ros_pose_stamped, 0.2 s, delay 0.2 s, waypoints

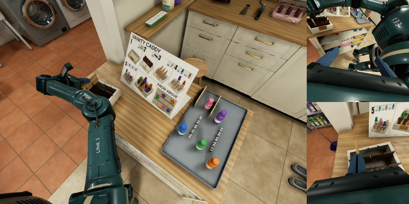R 667 -53 969, 60 -45 -66, -60 -80 0, 3. L 241 258 1183, 0 -81 -59, -99 -9 13, 110. Base. Camera 118 -336 1542, 53 -7 -84, -15 -99 -1
right_pose: {position: {x: 0.6675, y: -0.0526, z: 0.9688}, orientation: {x: 0.865, y: -0.287, z: 0.392, w: 0.130}}
right_gripper: {position: 0.0028}
left_pose: {position: {x: 0.2406, y: 0.2583, z: 1.1832}, orientation: {x: 0.679, y: -0.578, z: 0.294, w: 0.345}}
left_gripper: {position: 0.1100}
base: {forward: 0.0000, left: 0.0000, turn_left: 0.000}

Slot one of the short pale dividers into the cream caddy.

right_pose: {position: {x: 0.6674, y: -0.0527, z: 0.9571}, orientation: {x: 0.864, y: -0.285, z: 0.393, w: 0.133}}
right_gripper: {position: 0.0003}
left_pose: {position: {x: 0.2406, y: 0.2583, z: 1.1833}, orientation: {x: 0.679, y: -0.578, z: 0.294, w: 0.345}}
base: {forward: -0.0001, left: -0.0002, turn_left: 0.000}
